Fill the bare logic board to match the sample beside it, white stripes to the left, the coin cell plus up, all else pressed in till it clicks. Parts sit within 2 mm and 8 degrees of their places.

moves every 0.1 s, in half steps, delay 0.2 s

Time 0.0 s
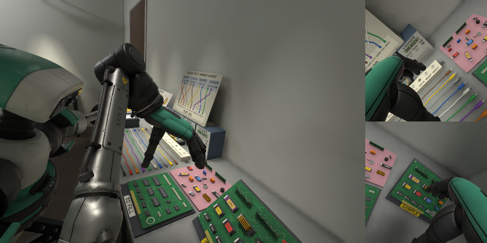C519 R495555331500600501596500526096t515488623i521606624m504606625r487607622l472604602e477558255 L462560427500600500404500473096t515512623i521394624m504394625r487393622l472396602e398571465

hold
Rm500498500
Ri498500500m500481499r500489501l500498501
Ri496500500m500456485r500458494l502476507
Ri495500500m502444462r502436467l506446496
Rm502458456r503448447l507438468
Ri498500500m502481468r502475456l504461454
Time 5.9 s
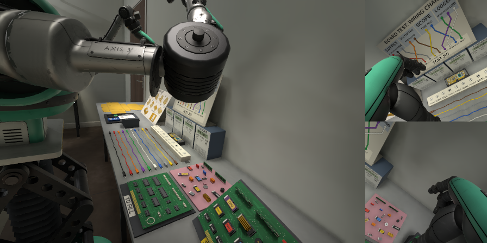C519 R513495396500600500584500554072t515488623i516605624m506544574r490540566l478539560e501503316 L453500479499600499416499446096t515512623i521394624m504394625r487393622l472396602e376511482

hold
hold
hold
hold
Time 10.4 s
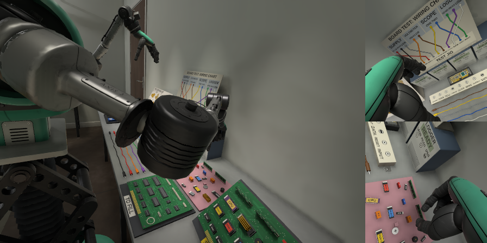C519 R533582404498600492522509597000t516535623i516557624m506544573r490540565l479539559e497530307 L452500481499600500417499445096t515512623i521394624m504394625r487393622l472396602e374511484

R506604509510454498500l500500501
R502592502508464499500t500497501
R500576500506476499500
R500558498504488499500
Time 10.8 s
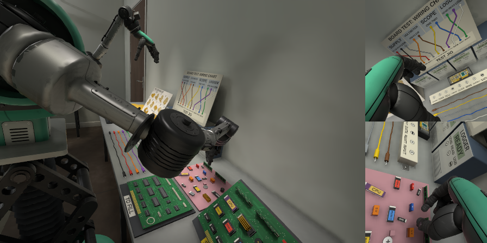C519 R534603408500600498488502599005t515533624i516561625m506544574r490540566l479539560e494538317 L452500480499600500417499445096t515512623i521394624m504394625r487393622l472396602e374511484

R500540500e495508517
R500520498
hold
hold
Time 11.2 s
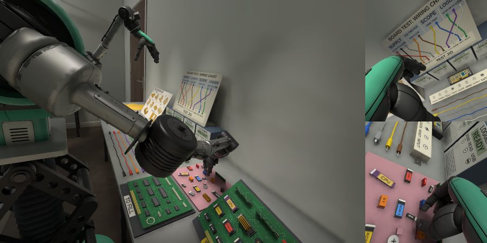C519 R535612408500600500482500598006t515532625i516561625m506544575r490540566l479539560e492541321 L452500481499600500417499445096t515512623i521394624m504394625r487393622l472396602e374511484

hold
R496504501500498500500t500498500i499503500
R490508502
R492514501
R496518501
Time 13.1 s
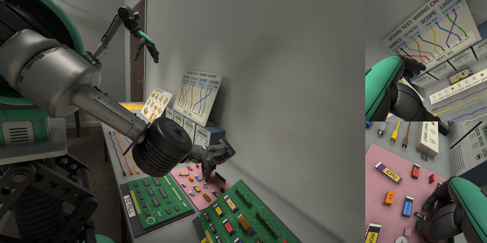C519 R533619408500600500481500598008t515530625i515563626m506544574r490540566l479539560e490543324 L452500481499600500417499445096t515512623i521394624m504394625r487393622l472396602e374511484

Ri500502500
Rt500503500i500496500
Rt500505500i500494500
Rt500505500
Rt500505500i501492500
Rt500505500i501493500
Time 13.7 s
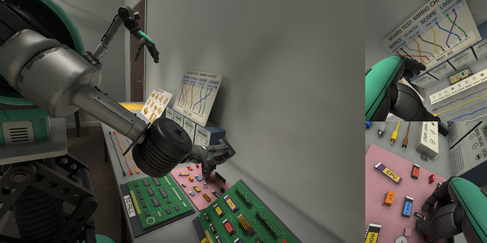C519 R533619408500600501481499598005t515532625i515562626m506544574r490540566l479539560e490543324 L452500481499600500417499445096t515512623i521394624m504394625r487393622l472396602e374511484

Rt500505500i501492499
Rt500501499i501494498
Rt500501499m500500499r500500499
R500502498l500500499
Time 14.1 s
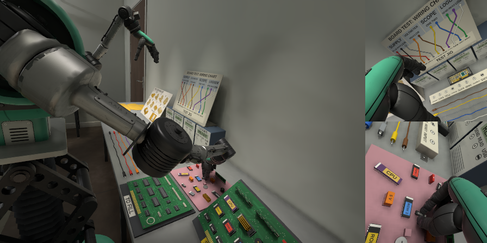C519 R533619408500600501481499598000t515537625i516556627m506544574r490540566l479539560e490543324 L452500480499600500417499445096t515512623i521394624m504394625r487393622l472396602e374511484

Rm500500498r500500498
Rt501504499
hold
hold
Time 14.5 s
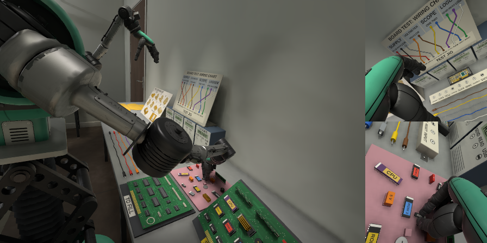C519 R533619408500600500481500598000t515534625i517552626m506544573r490540565l478539559e490543324 L452500481499600500417499445096t515512623i521394624m504394625r487393622l472396602e374511484

R500500498t500502500
Rt499500500i500501500
R499498496t500499500
Rt500499500i499503501
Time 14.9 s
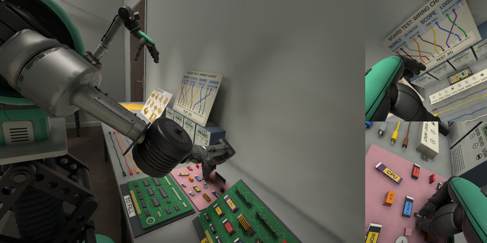C519 R533619408500600500481500598000t515533625i517551625m506544572r490540564l478539559e490543323 L452500481499600500417499445096t515512623i521394624m504394625r487393622l472396602e374511484

R502502498t500499499i499504501
R500504500t500498499i499505501
Rt500493499i498512500m500500501r500500501
Ri499511500l500500501
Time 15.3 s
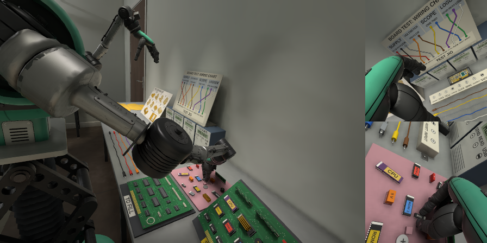C519 R533619407500600500481500598002t515532625i516553626m506544572r490540564l478539559e490543323 L452500480499600500417499445096t515512623i521394624m504394625r487393622l472396602e374511484

Rt501495500i499512499
R500504500t500501500i499509499m500500501r500500501
Rt500506500i500499500l501500500
Rt500508500i500498501
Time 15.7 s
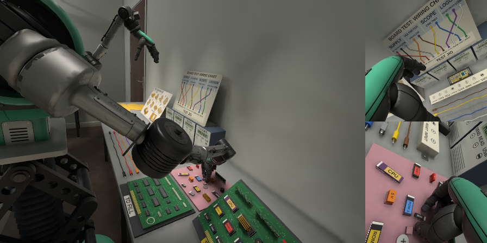C519 R533619407500600500481500598012t515525624i516561625m506544573r490540565l478539559e490543323 L452500480499600500417499445096t515512623i521394624m504394625r487393622l472396602e374511484

Ri500497501
Rt500505500i500495500
Rt500505500i501494500
Ri501494500
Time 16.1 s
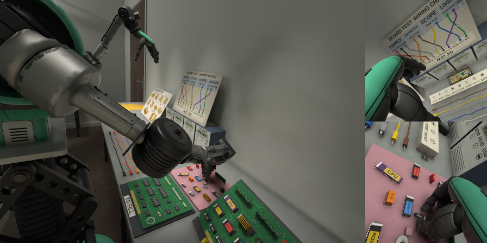C519 R533619408500600501481500598004t515533624i515561626m506544574r490540566l479539559e490543323 L452500481500600500417499445096t515512623i521394624m504394625r487393622l472396602e374511484

Rt500505500i501493500
Rt500505500i501493499
Rt500501500i501495499
Rt500501499
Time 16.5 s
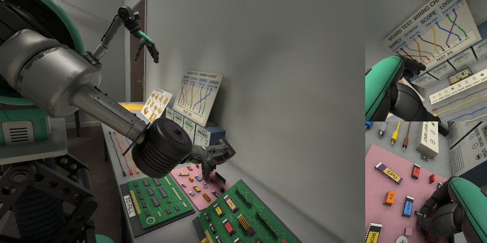C519 R533619408500600501481499598000t515537625i516556627m506544574r490540566l479539559e490543323 L452500481500600500417499445096t515512623i521394624m504394625r487393622l472396602e374511484

R502502498m500500499r500500499l500500499
hold
Ri500497499
R500502498
hold
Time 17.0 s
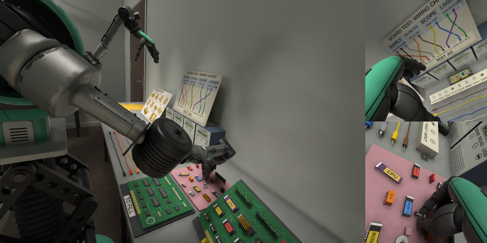C519 R533619408500600500481500598000t515536624i517555626m506544573r490540565l479539559e490543323 L452500480499600500417499445096t515512623i521394624m504394625r487393622l472396602e374511484

hold
hold
R500500498
R500492498
R500480498500498500500
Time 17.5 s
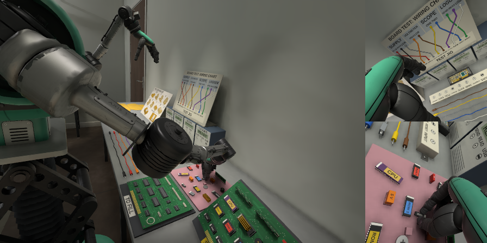C519 R533619408500600500481500598000t515536624i516555626m506544573r490540565l479539559e490543323 L452500480499600500417499445096t515512623i521394624m504394625r487393622l472396602e374511484

R493464495500488500500
R483454487500476500500
R460454473500462502500
R437462457500448502500
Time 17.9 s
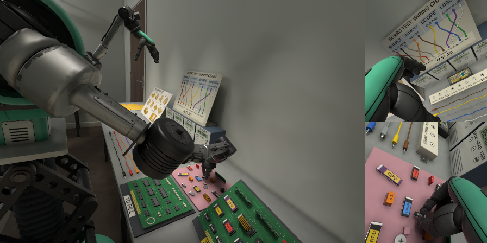C519 R532614406501600500476500597000t515536624i516555626m506544573r490540565l479539559e492542319 L452500481499600500417499445096t515512623i521394624m504394625r487393622l472396602e374511484

R421476446498434502500e504488455
R414486441498422500500e503488465
R411490439500416502500e499492474
R409494440498416502500e498494478
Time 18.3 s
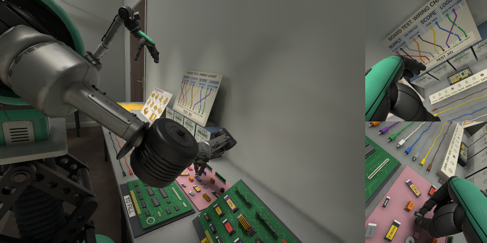C519 R519607397501600500440501580000t515536624i516555626m506544573r490540565l479539559e493539310 L452500480499600500417499445096t515512623i521394624m504394625r487393622l472396602e374511484

R409498438498416502500
R409500438498416502500
R411502438498416502500
R411504439498418502500
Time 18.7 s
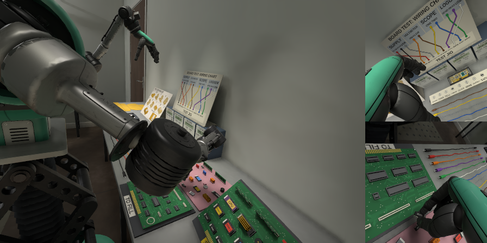C519 R500606383501600501405501531000t515536624i516555626m506544573r490540565l479539559e492538305 L452500481499600500417499445096t515512623i521394624m504394625r487393622l472396602e374511484

R411508439498426502500
R416514443498438502500
R434522453498454502500e496502489
R451530467498466502500
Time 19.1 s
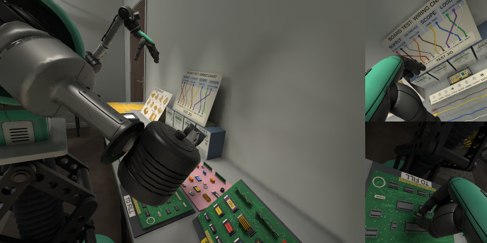C519 R482607370501600501403501476000t515536624i516555626m506544573r490540565l479539559e490538300 L452500481499600500417499445096t515512623i521394624m504394625r487393622l472396602e374511484

R474532482498482500500
R489528494
R498516498
hold
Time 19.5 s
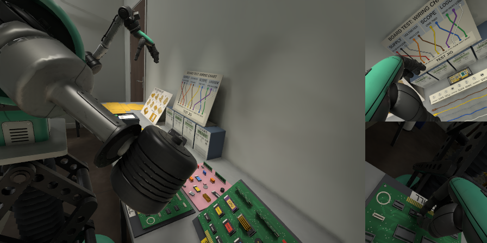C519 R474614364501600500410501457000t515536624i516555626m506544573r490540565l479539559e490540300 L452500480499600500417499445096t515512623i521394624m504394625r487393622l472396602e374511484

R500500500
hold
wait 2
R499498496500506500500
R499498492500510500500
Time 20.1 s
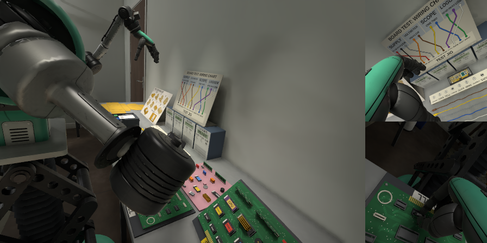C519 R474615364500600500410500457000t515536624i516555626m506544573r490540565l479539559e489540300 L452500480499600500417499445096t515512623i521394624m504394625r487393622l472396602e374511484

R497502494500508500500
R496506499
hold
R498502500
